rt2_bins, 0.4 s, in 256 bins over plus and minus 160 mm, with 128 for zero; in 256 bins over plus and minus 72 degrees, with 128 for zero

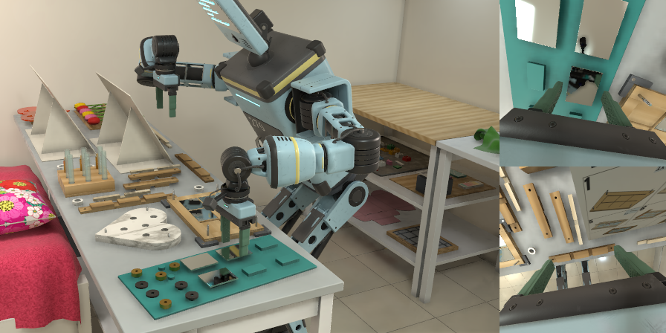R 397 -170 213, 0 0 -100, 0 -100 0, 110. L 466 494 39, -1 0 -100, 10 -99 0, 72. Base. Camera 1070 1692 727, -44 -83 -34, -89 46 3

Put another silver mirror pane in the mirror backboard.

0 128 128 128 128 128 128 0 129 128 119 128 128 128 88 128 128 128
